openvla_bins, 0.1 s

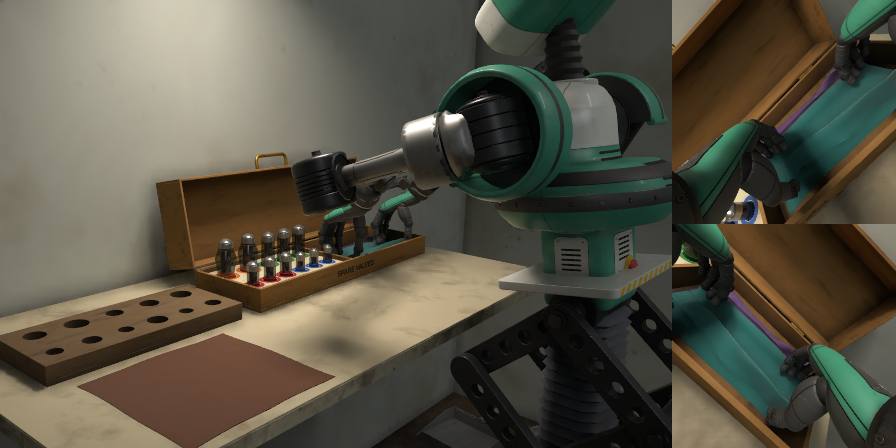R 142 42 1672, -3 98 19, -89 -11 45, 56, tips 15 11 125, 21 82 125, 4 83 125, -13 83 122, -27 84 109. L 24 66 1527, -3 98 21, 65 18 -74, 46, tips 15 -16 124, 21 -77 125, 4 -77 125, -12 -78 122, -28 -80 109. Base. Camera 1209, 2 -98 -21

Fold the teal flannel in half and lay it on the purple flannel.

128 128 128 128 128 128 139 128 131 128 128 126 128 128 125 128 128 125 128 128 125 128 128 128 128 128 128 128 121 128 128 128 128 128 128 128 128 128 128 128 128 128 128 128 128 128 128
